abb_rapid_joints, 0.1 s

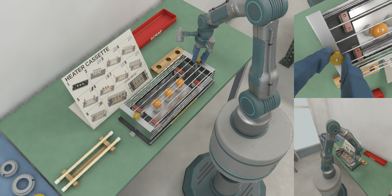R joints 18 12 129 12 37 13, 424 -94 126, 8 10 -99, 63 76 13, 28. Torso joints 173. Base. Camera -171 858 1347, 41 -41 -82, -72 -69 -2
MoveAbsJ [17.7,11.8,128.9,11.6,36.9,12.9], vmax, fine, tool0;
g_MoveTo 28.0;
Set_torso [172.9];
Set_base [0.0,0.0,0.0];

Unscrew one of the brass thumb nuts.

MoveAbsJ [17.9,12.7,127.6,11.1,40.8,-16.7], vmax, fine, tool0;
g_MoveTo 18.9;
Set_base [0.0,-0.3,0.0];
